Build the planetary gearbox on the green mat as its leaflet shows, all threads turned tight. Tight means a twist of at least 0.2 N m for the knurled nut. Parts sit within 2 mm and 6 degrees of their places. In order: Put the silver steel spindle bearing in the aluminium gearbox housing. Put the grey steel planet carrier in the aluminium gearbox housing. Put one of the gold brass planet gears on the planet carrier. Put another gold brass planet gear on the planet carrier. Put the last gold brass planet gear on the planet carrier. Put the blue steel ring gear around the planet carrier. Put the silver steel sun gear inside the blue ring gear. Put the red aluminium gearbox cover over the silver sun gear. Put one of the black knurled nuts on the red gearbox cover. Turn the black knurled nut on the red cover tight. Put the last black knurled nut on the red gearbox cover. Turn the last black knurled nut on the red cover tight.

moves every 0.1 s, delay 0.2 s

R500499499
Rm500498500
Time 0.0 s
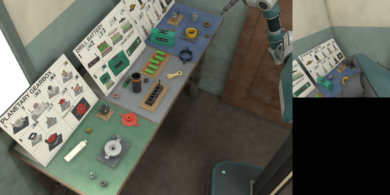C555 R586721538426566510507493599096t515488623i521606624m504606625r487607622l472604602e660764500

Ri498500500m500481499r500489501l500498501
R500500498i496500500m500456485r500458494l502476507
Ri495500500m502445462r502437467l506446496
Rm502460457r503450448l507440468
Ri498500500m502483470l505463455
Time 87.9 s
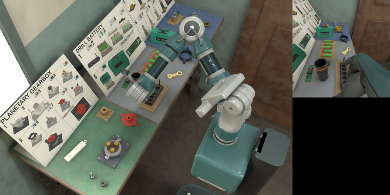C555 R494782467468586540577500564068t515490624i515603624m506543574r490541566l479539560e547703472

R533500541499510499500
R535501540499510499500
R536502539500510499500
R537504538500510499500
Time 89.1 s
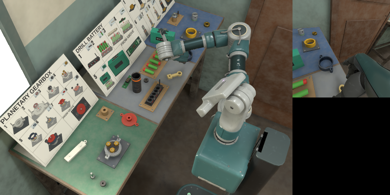C555 R540788520489590543597500526068t515490624i515603624m506543574r490541566l479539560e600729488

R525522535499508500500e505512500
R516524526500507500500
R507523516500505500500
R501514507
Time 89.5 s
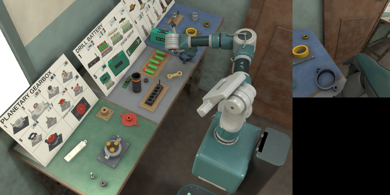C555 R554796536495591542599500513068t515490624i515603624m506543574r490541566l479539560e606736487

hold
hold
hold
hold
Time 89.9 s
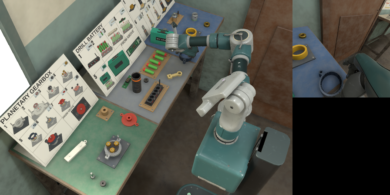C555 R556802541497591542600500508068t515490624i515603624m506543574r490541566l479539560e604737488

hold
R499499498
hold
hold
hold
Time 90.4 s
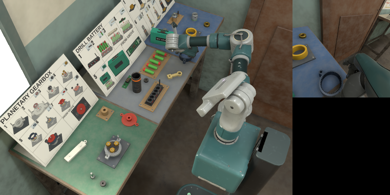C555 R555802541497591542600500508068t515490624i515603624m506543574r490541566l479539560e604737488

R500508502t500507501i500495501
R500516506
R500519507t500506500i500494500e491507503
R499517506t500504500i500495500
R500514505t500504500i500495500
